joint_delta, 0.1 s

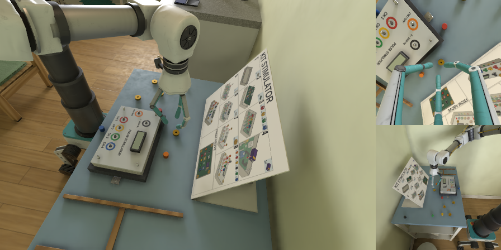R joints 66 49 -87 102 70 -79 38, 557 -248 83, 0 0 -100, 96 29 0, 34, tips 0 -24 200, 20 12 200, -20 12 200. Torso joints 481. Base. Camera 627 -631 557, -4 62 -78, 98 16 8

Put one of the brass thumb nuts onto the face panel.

R499476476460497528250501t500500499i500500500m500500500
